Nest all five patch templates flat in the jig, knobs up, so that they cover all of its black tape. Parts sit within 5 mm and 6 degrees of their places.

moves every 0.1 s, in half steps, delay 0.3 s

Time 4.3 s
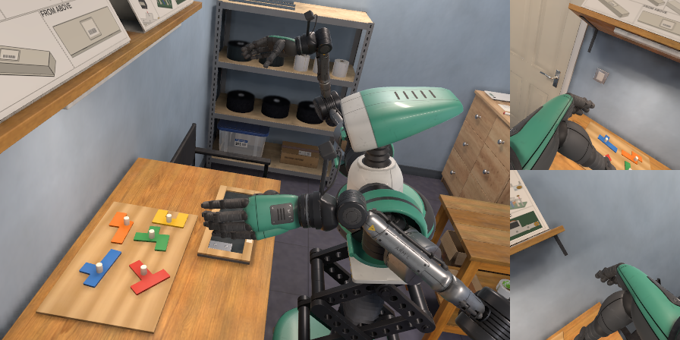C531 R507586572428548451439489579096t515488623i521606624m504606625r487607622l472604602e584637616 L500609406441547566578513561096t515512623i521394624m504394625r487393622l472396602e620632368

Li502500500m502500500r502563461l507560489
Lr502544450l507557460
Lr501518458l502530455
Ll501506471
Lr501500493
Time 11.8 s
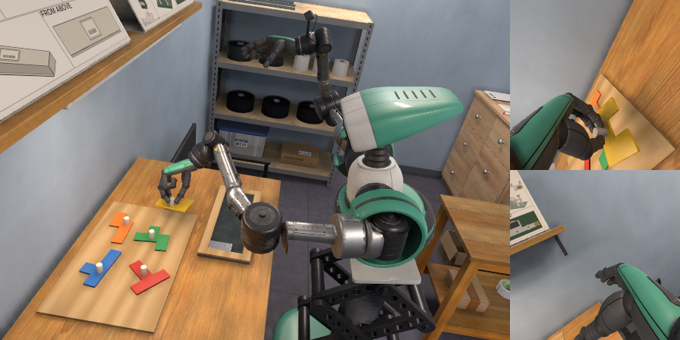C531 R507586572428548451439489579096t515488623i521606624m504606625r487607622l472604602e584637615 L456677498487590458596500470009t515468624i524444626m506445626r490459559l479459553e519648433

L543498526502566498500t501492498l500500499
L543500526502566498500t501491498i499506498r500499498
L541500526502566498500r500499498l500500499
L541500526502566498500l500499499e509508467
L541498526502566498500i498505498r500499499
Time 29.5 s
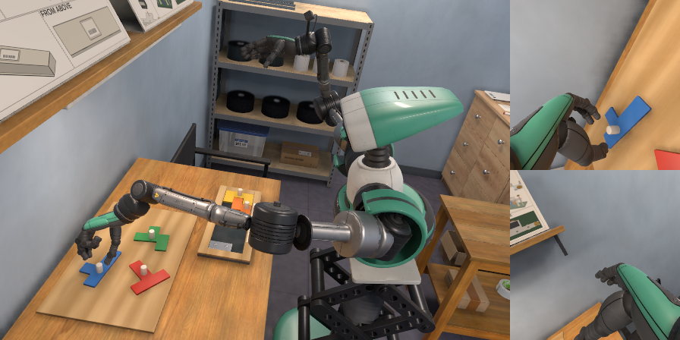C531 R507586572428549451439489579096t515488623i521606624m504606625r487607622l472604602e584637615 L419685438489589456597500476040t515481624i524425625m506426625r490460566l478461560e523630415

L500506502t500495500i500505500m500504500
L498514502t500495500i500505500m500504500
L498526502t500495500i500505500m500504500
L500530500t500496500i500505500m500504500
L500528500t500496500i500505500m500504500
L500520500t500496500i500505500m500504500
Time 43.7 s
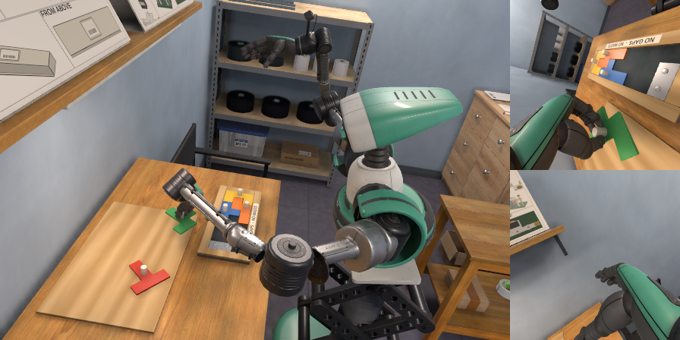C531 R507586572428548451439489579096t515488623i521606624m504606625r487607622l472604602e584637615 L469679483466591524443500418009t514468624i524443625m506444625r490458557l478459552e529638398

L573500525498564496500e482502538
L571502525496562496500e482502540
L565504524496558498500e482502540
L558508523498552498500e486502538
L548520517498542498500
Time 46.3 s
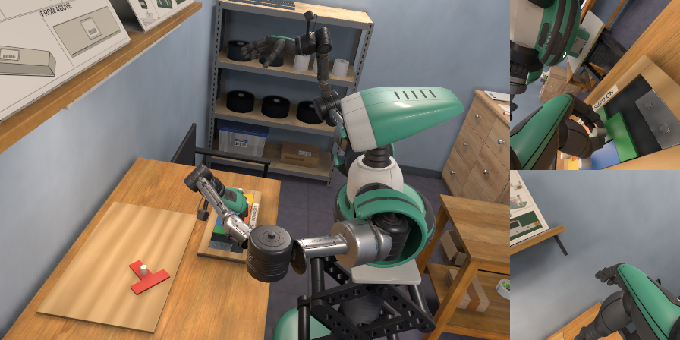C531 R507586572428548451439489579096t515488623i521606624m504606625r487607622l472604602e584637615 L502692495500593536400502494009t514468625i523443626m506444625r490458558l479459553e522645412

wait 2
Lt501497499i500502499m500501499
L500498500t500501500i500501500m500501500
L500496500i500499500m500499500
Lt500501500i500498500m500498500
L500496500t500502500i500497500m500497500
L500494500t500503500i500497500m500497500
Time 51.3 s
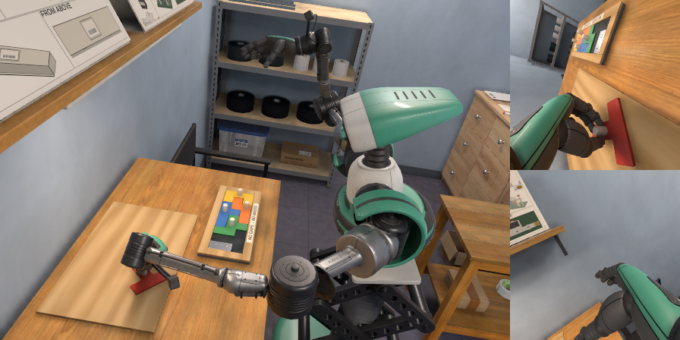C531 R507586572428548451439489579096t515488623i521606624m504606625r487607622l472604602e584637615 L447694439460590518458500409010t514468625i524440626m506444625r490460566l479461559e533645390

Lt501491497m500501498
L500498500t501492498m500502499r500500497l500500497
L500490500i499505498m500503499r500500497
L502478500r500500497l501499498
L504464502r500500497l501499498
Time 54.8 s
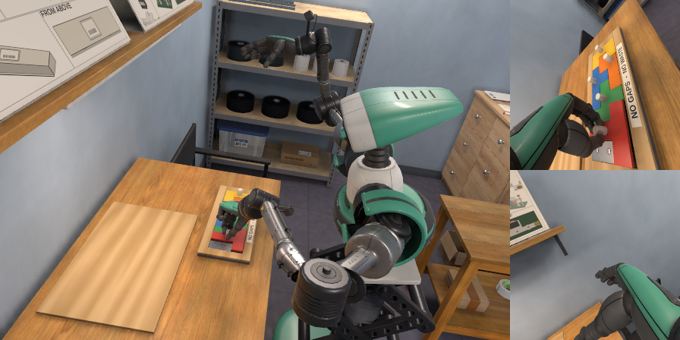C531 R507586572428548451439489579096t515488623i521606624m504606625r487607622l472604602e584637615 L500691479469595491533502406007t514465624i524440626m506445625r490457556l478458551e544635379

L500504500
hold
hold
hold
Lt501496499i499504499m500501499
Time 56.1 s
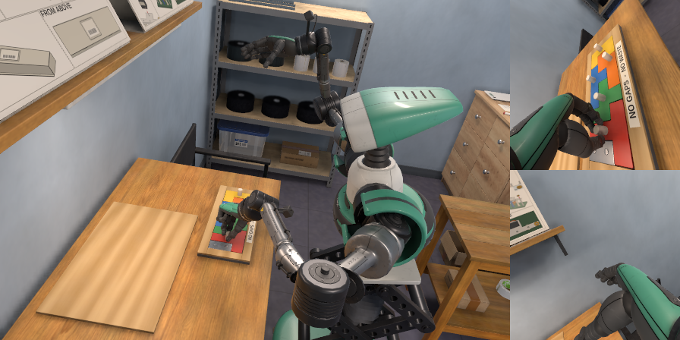C531 R507586572428548451439489579096t515488623i521606624m504606625r487607622l472604602e584637615 L499692479470595491534502406012t514468625i524438626m506443625r490457556l478458551e544636380

L504432500t501517499i500484499m500482500r500500504l501501505
L516420500t500518500i500483500m500482500r500500504l500500503
L528412503t500518500i500483500m500482500r500500502l500500503
L545416504t500518500i500483500m500483500r500500502
L557426505t500517498i500484498m500483499r500500502e516468496
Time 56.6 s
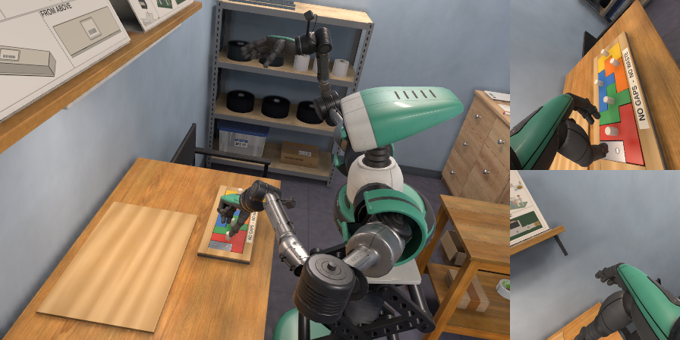C531 R507586572428548451439489579096t515488623i521606624m504606625r487607622l472604602e584637615 L500683479469595491534502406046t515484624i524421626m506423626r490459562l478461555e545632379

L559448504l501500501e516470496
L551468503m500493500r500501501l501500501
L536486503
L524496502l500500501
hold
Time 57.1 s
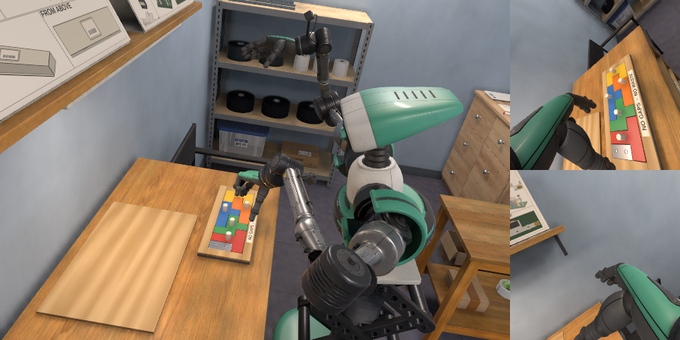C531 R507586572428548451439489579096t515488623i521606624m504606625r487607622l472604602e584637615 L513663480469595491534503406096t515511623i524395624m506395625r490459565l479461559e550624378

hold
hold
hold
hold
hold
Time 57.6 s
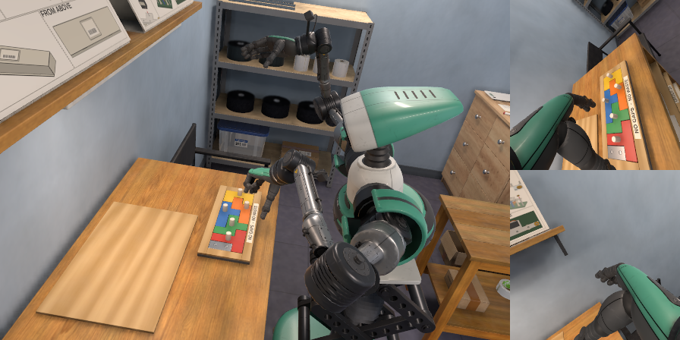C531 R507586572428548451439489579096t515488623i521606624m504606625r487607622l472604602e584637615 L517662480470595491534503406096t515512623i524394624m507393626r490460566l479461560e550623378

hold
hold
hold
L502500500
hold
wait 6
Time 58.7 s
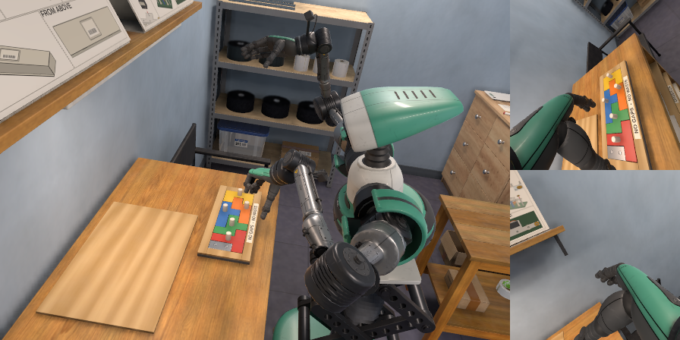C531 R507586572428548451439489579096t515488623i521606624m504606625r487607622l472604602e584637615 L517662480470595491534503406096t515512623i524394624m507393626r490460566l479461560e550623378

hold
hold
hold
hold
hold
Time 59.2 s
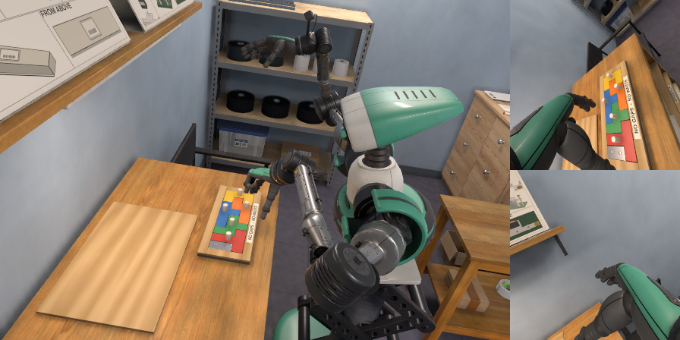C531 R507586572428548451439489579096t515488623i521606624m504606625r487607622l472604602e584637615 L517662480470595491534503406096t515512623i524394624m507393626r490460566l479461560e550623378

done
